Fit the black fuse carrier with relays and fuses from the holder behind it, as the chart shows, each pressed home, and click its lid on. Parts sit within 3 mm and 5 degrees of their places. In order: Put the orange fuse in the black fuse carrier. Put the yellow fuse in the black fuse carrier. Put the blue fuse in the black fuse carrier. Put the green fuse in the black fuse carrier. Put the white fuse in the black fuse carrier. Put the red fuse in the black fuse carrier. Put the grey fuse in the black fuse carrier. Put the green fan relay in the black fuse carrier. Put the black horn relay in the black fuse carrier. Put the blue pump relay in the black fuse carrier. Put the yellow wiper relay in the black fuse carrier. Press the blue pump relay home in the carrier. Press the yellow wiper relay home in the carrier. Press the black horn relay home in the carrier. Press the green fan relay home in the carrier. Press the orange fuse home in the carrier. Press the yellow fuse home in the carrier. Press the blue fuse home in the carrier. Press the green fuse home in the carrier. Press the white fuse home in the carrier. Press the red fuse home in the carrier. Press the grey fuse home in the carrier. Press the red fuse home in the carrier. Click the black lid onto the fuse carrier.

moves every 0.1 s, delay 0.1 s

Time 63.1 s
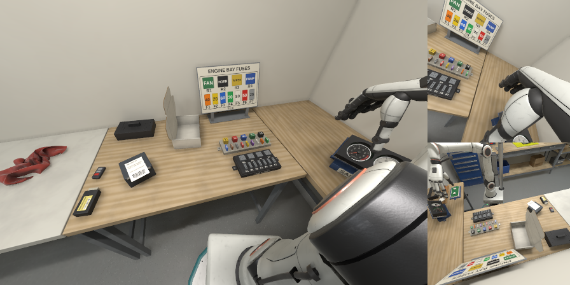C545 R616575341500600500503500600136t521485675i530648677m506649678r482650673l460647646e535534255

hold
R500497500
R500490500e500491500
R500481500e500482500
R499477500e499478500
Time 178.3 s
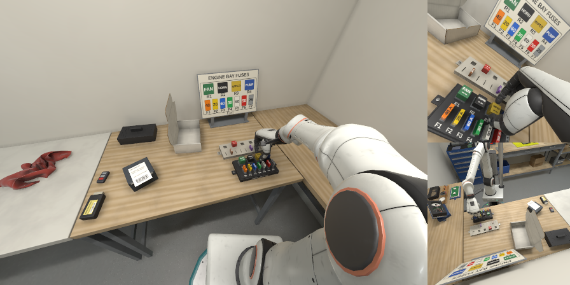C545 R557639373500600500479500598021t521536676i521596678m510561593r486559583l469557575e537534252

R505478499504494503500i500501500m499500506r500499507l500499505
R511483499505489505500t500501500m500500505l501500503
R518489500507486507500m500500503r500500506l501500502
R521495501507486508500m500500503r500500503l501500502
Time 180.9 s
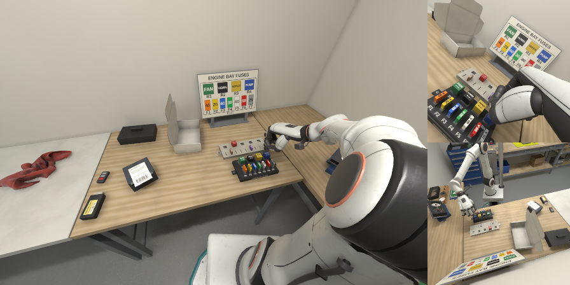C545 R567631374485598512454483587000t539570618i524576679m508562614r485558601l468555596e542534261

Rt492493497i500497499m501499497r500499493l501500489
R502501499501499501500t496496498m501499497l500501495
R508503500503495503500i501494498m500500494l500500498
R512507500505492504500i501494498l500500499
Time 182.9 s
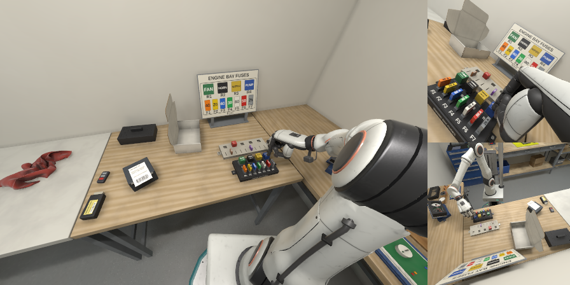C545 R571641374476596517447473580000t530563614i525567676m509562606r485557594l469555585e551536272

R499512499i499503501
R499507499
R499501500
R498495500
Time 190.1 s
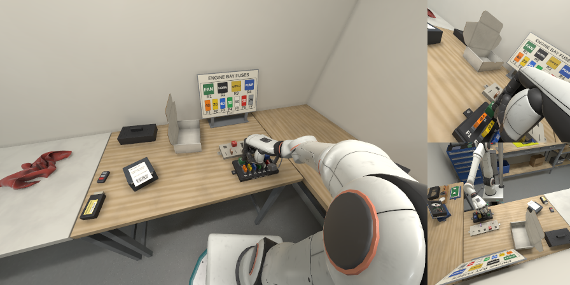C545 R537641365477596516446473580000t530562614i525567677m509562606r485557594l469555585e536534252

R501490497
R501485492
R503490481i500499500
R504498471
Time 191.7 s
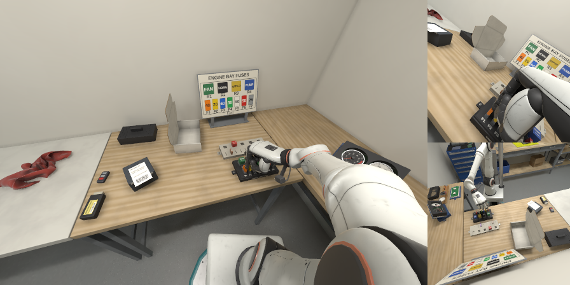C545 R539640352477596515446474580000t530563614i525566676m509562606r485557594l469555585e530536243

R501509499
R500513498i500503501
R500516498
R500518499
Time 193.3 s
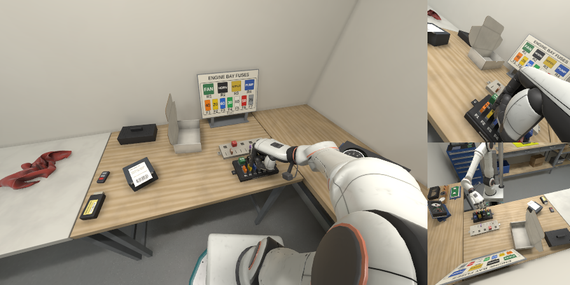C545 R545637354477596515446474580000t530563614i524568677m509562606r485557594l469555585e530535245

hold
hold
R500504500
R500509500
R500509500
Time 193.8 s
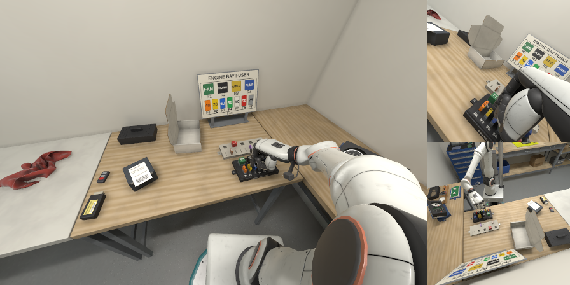C545 R545639354477596515446474580000t530563614i524568677m509562606r485557594l469555585e531535247

R500507500
R499508499
R499513498
R499516498
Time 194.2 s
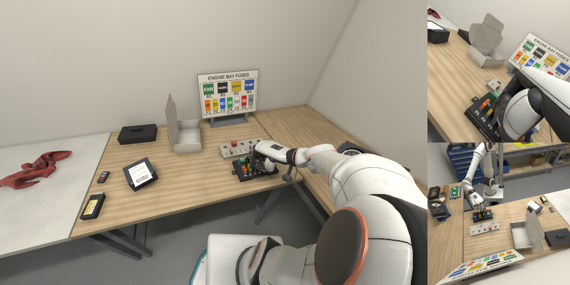C545 R545641354477596516446473580000t530563614i525566676m509562606r485557594l469555585e532535248

R499518498i499503501
R499516498i500502501
hold
R499513499
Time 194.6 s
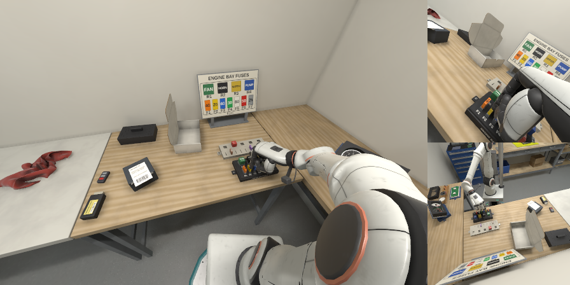C544 R545642354476596517446472580000t530563614i525567677m509562606r485557594l469555585e533535249

R499509499
R499503499i499503501
R500497500
R503490501
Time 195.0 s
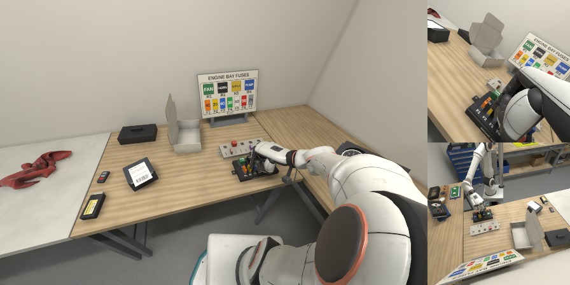C545 R545641354477596516446474580000t530563614i524568677m509562606r485557594l469555585e532535248

R508484502i500501500
R514488503i500499500
R516496504i500498500
R511501503
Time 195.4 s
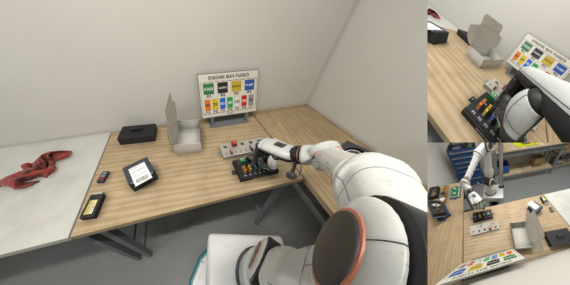C545 R549637355477596516446474580000t530563614i524569677m509562606r485557594l469555585e533535249

R504501501
hold
hold
R500505500
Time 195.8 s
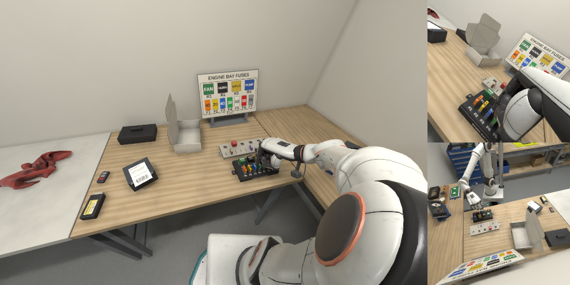C545 R551637355477596515446474580000t530563614i524567677m509562606r485557594l469555585e533534250

R500510500
R500510500
R500508499
R500508499
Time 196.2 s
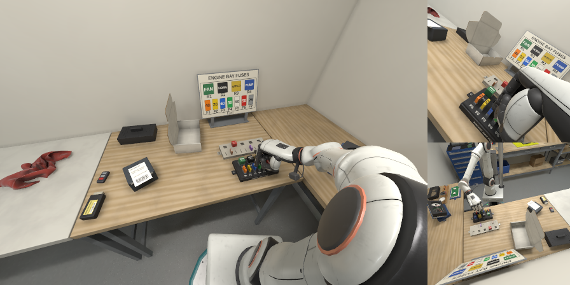C545 R551640356477596516446474580000t530563614i525567677m509562606r485557594l469555585e535534252

R500512498
R500515498i500502501
R499517499i499504501
R499516499499500499500
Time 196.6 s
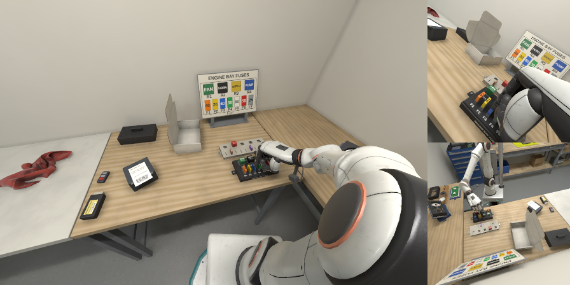C545 R551642356476596517446473580000t530563614i525567677m509562606r485557594l469555585e535534253

hold
R500513498i499503501
R500509498i499504502
R500504499
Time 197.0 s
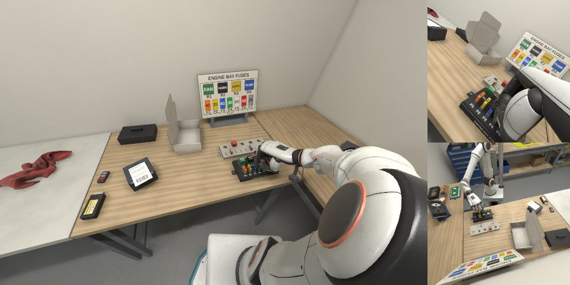C545 R551642355476596517446473580000t530563614i524569677m509562606r485557594l469555585e535534253

R500497501i500501500
R503489502i500499500
R508484502
R514489503
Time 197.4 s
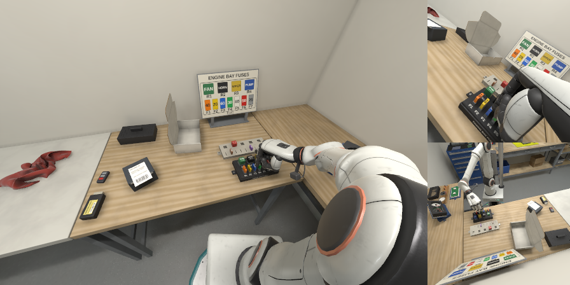C545 R553638356477596516446474580000t530563614i524568677m509562606r485557594l469555585e534534251

R516496504
R511501503
hold
hold
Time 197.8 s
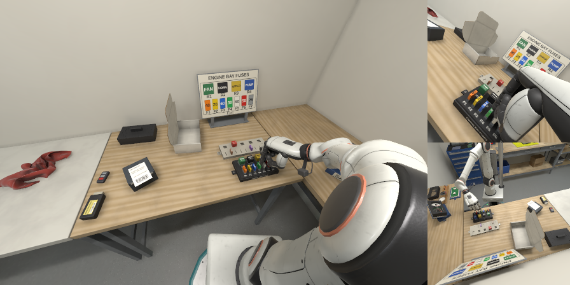C545 R558637357477596515446474580000t530563614i524568677m509562606r485557594l469555585e536534254

hold
R500504500
R500509499
R500510499
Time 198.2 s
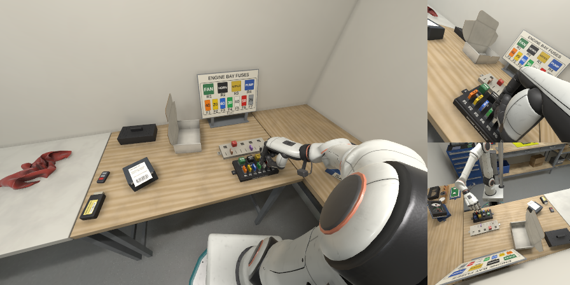C545 R558639357477596515446475580000t530563614i524568677m509562606r485557594l469555585e537534255

R500508499
R500508499i500499500
R500512499i500499500
R500515499i500501500
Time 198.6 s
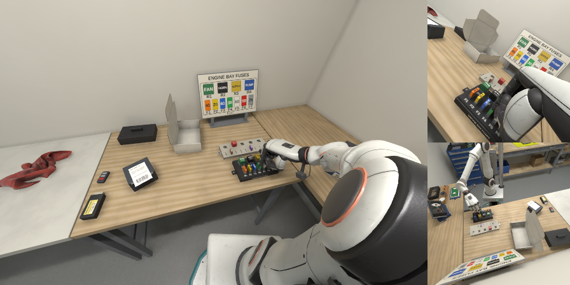C545 R557641357477596516446473580000t530563614i525565676m509562606r485557594l469555585e538534256

R499517499
R499516499
Ri499503501
R500513498i499504501
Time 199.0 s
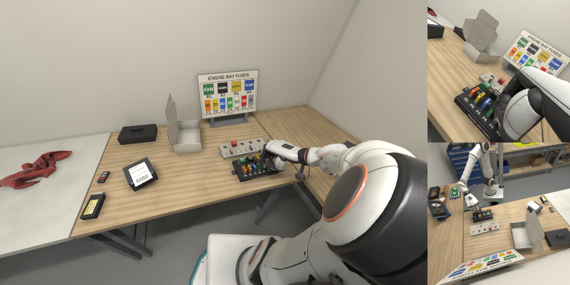C545 R557642357476596517447472580000t530563614i525568676m509562606r485557594l469555585e539534257

R500509499
R500503500
R500497500i499506502
R504489501i500499500
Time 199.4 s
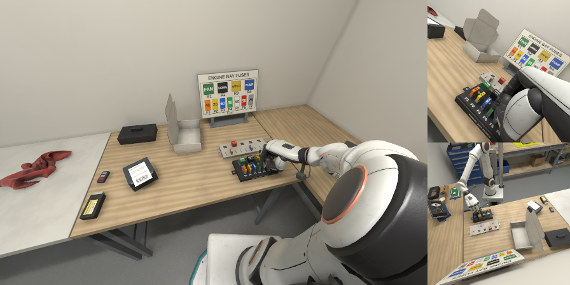C545 R558641357477596516446474580000t530563614i524571677m509562606r485557594l469555585e538534256

R508483503
R513489504i501494498
R516497504
R511500503
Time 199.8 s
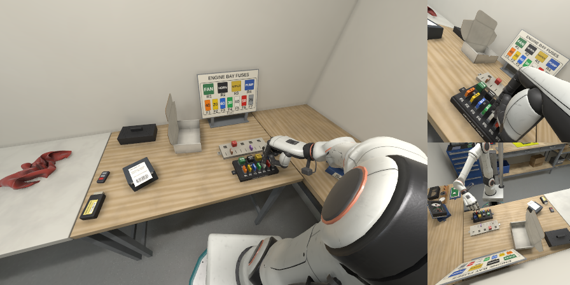C545 R563637358477596515446474580000t530563614i525568676m509562606r485557594l469555585e539534257

R504500501i500500501
hold
hold
hold
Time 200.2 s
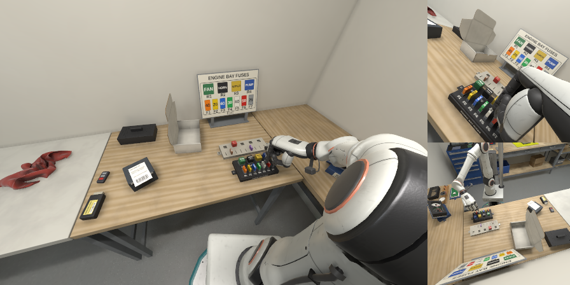C545 R564637358477596515446474580000t530563614i525567676m509562606r485557594l469555585e540534258

R500505499
R500510499
R500510499
R500507500
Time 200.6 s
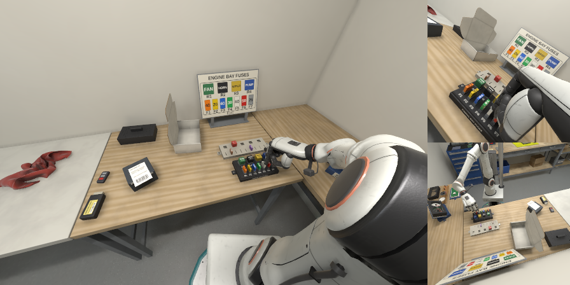C545 R564640358477596515446474580000t530563614i525567676m509562606r485557594l469555585e541534259

R500508499
R500511498
R499514498i499504501
R499516499
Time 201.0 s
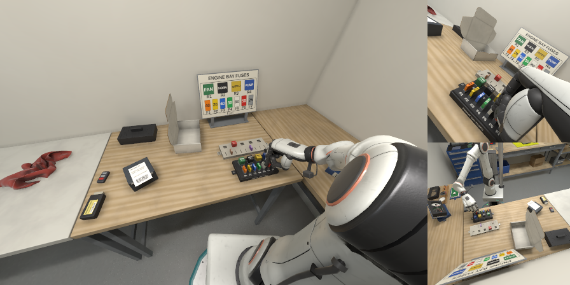C545 R564641359477596516446473580000t530562614i525564676m509562606r485557594l469555585e541534260

R499517499i499504501
R498517500t500501500i499505502
R499511499i499505502
R499507499
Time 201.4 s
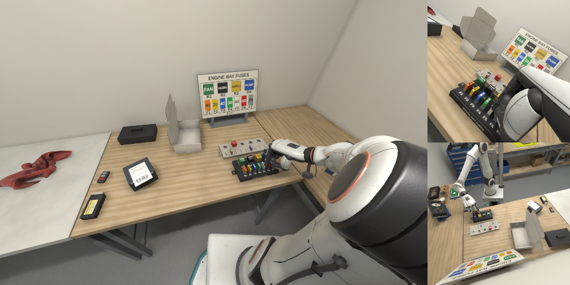C545 R564642359476596516446473580000t530562614i525566676m509562606r485557594l469555585e542534261

R499502500
R500496501i499504501
R503488501
R508483502i500499500
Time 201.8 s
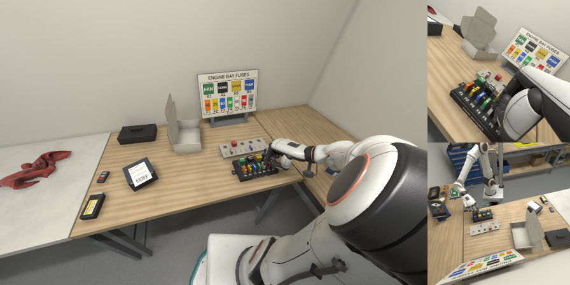C545 R564640358477596515446474580000t530563614i524571678m509562606r485557594l469555585e541534259

R514488503i500498499
R516497504i500497499
R511500503
hold
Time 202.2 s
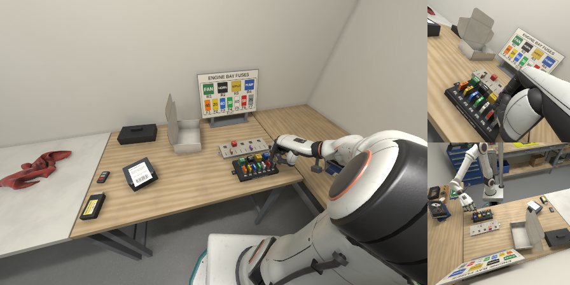C545 R570637360477596515446474580000t530563614i524569677m509562606r485557594l469555585e543534262

Ri500499500
hold
R500501500
R500506500
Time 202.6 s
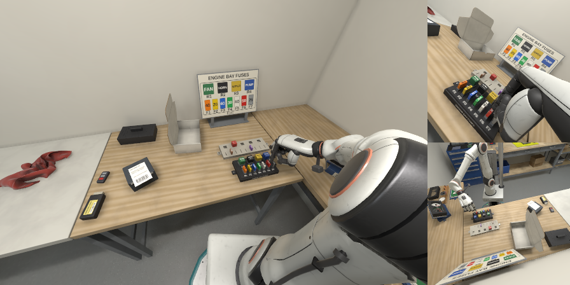C545 R570637360477596515446474580000t530563614i524568677m509562606r485557594l469555585e543534262

R500511500
R500511500
R499508499
R499508498i500501500
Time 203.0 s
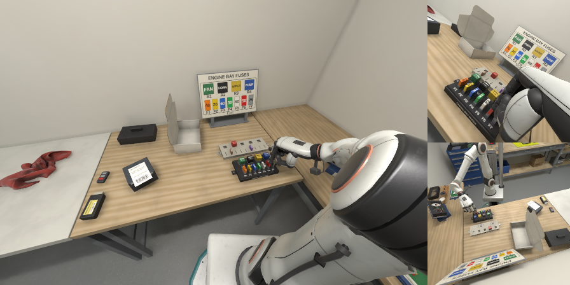C545 R570640360477596516446474580000t530563614i524567677m509562606r485557594l469555585e545535263

R499512498
R499515499
R499517499
R499518499
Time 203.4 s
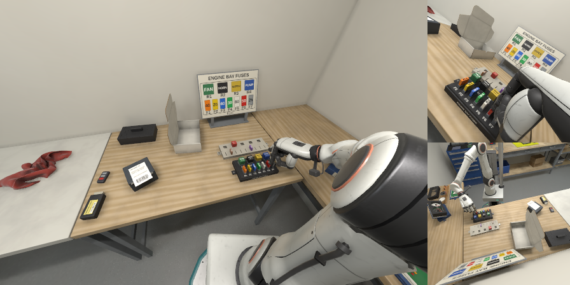C544 R570641361476596517446473580000t530562614i525564675m509562606r485557594l469555585e545535264

R499518499
R499515499
R499511499
R499505500i499505502
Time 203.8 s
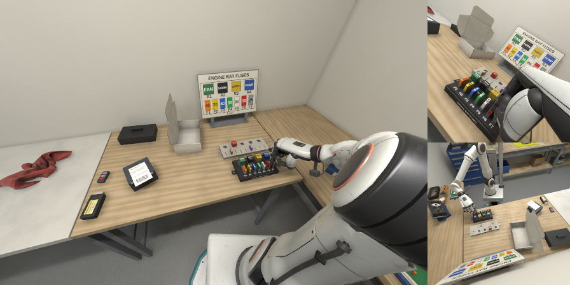C545 R570641360476596516446473580000t530562614i525565676m509562606r485557594l469555585e545535264

R499499500i499505502
R503492501i499506502
R508486503i499506502
R513489504i499500500
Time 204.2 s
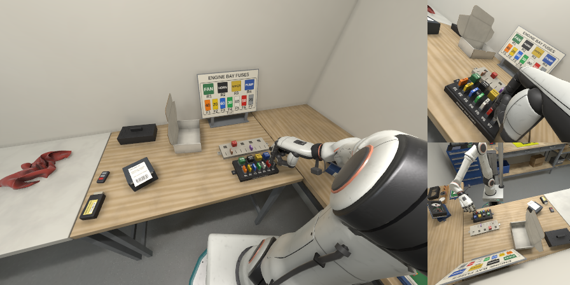C545 R572638360477596515446474580000t530563614i524571678m509562606r485557594l469555585e545535263

R516496504i500498499
R511500502
hold
Ri500499500
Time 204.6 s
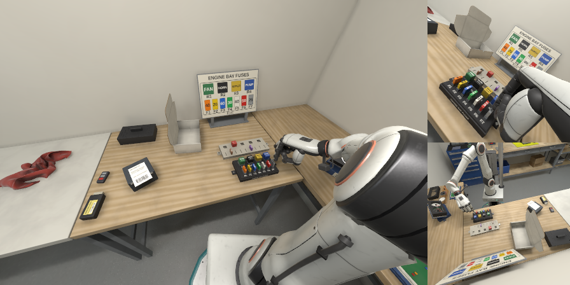C545 R576637361477596515446474580000t530563614i524568677m509562606r485557594l469555585e547535265

Ri500498500
R498499500i500499500
R492496498
R485494496
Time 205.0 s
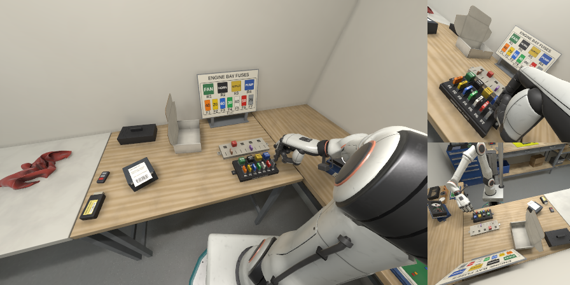C545 R574637361477596515446474580000t530563614i524568677m509562606r485557594l469555585e546535264

R485499495
R489505496
hold
hold
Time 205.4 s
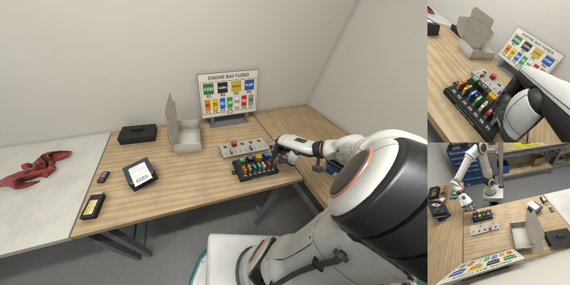C545 R570637360477596515446475580000t530563614i524568677m509562606r485557594l469555585e543534262

R500500500
hold
hold
hold
R501505498
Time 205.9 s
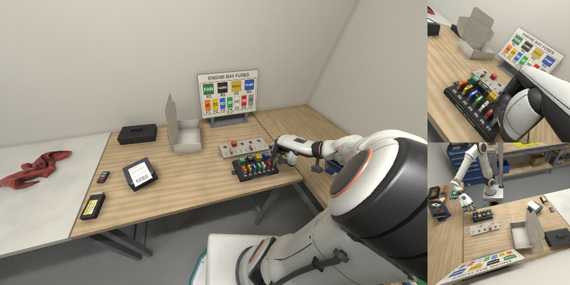C545 R570637360477596515446474580000t530563614i524568677m509562606r485557594l469555585e543534262

R501510498
R501511499
R500508501
R499509500
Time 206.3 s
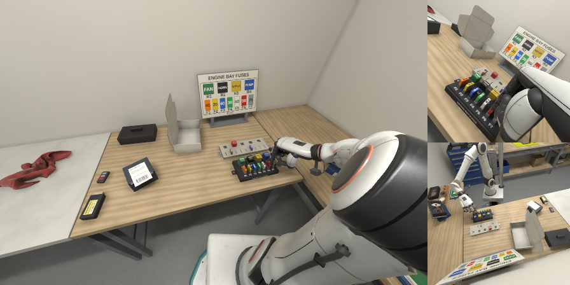C545 R570641360477596516446474580000t530563614i525567677m509562606r485557594l469555585e545535263

R498514499
R498519499i500502501
R498523498499500499500i499503501
R498525498i499505502
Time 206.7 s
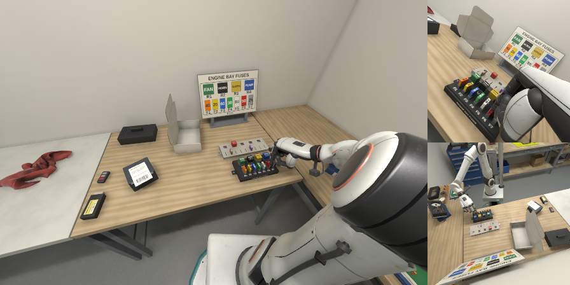C544 R570641361476596517447472580000t530562614i525564675m509562606r485557594l469555585e545535264

R498525498i499505502
R498521499i499506502
R498515500i499507502
R498507500i498509503
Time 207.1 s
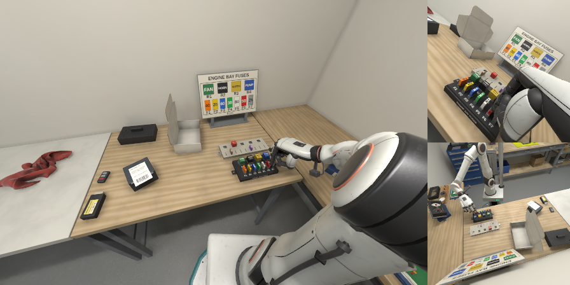C544 R570641360476596517447473580000t530563614i526562674m509562606r485557594l469555585e545535264

R499500500i498508503
R502492502i499508503
R507487503i499508503
R513489504i500501500
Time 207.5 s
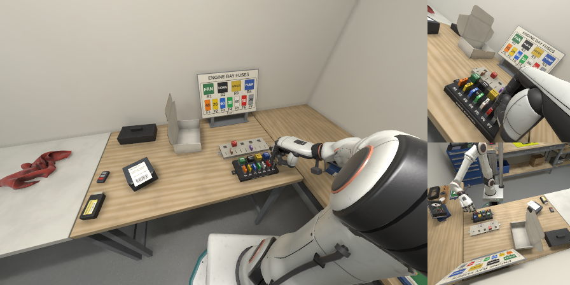C545 R572638360477596516446474580000t530563614i524570677m509562606r485557594l469555585e545534263

R516496504i500499500
R511500502i500497499
hold
R500500500
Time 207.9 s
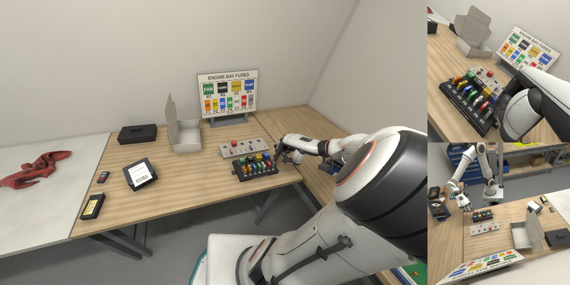C545 R576637361477596515446474580000t530563614i524568677m509562606r485557594l469555585e547535265

hold
R500501500
R499505500
R499509501
R499509501
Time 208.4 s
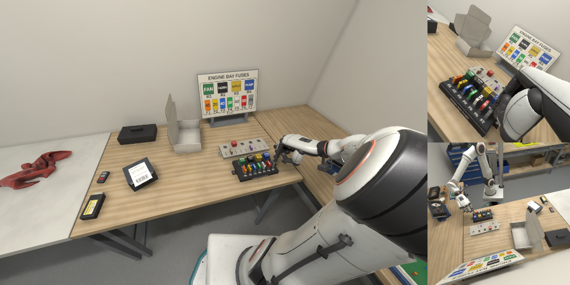C545 R576639362477596515446474580000t530563614i524568677m509562606r485557594l469555585e548535266

R499508500
R499508499
R499512498i500499500
R500515498
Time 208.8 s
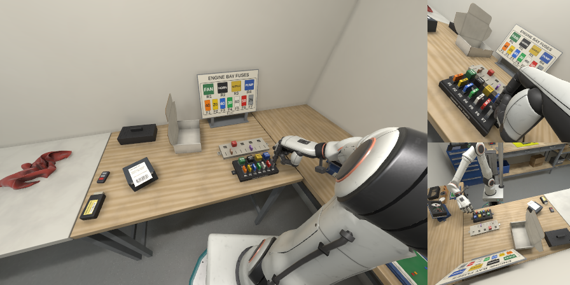C545 R576641363477596516446473580000t530563614i524570677m509562606r485557594l469555585e549535267

R500517497
R499519497
hold
R499512499
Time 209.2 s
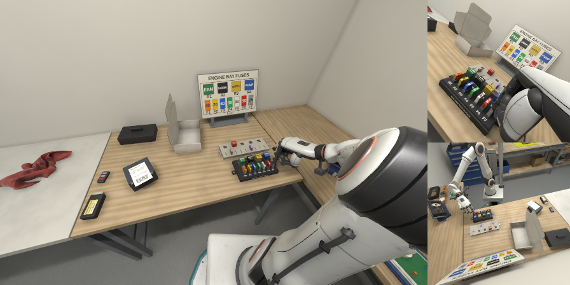C545 R576642363477596517447473580000t530563614i525567677m509562606r485557594l469555585e550535268

R499507499i500501500
R499502499
R499495499
R496487499i500502501
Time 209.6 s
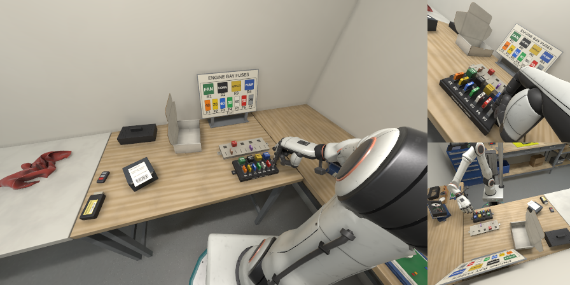C545 R575641362477596516446474580000t530562614i525566676m509562606r485557594l469555585e549535266

R491483499i499503501
R486489499i499502501
R483497498
R488500498
